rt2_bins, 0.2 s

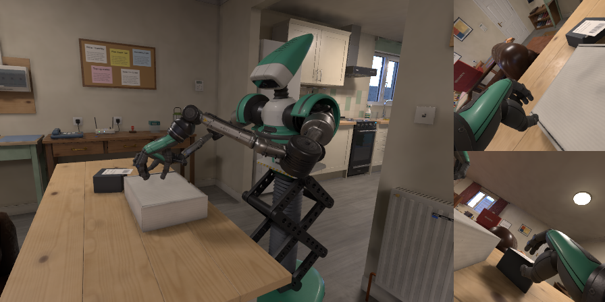R 622 -273 882, 83 27 -49, 47 15 87, 30, tips 15 24 124, 24 69 125, 6 70 125, -10 40 67, -21 39 59. L 639 117 965, 7 -2 -100, -93 37 -7, 31, tips 15 -24 125, 21 -70 125, 4 -70 126, -13 -70 122, -28 -73 109. Base. Camera 807 875 1205, -47 -86 -21, -88 48 3

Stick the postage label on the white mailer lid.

0 135 130 124 129 125 129 174 128 128 128 128 128 128 128 128 128 128 128 128 128 128 128 126 128 128 128 130 126 174 128 128 128 128 128 128 128 128 128 128 128 128 128 128 128 128 128 128
